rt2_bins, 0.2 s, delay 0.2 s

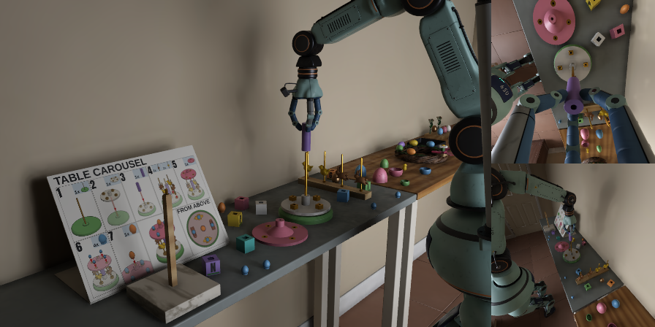R 452 -43 1092, 1 0 -100, 59 -81 0, 21, tips 0 -18 146, 17 10 146, -16 9 147. Base. Camera -99 1247 1354, 50 -83 -26, -86 -51 -2

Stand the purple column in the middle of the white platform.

0 128 128 124 128 129 128 243 128 128 128 128 128 128 128 128 128 128 128 128
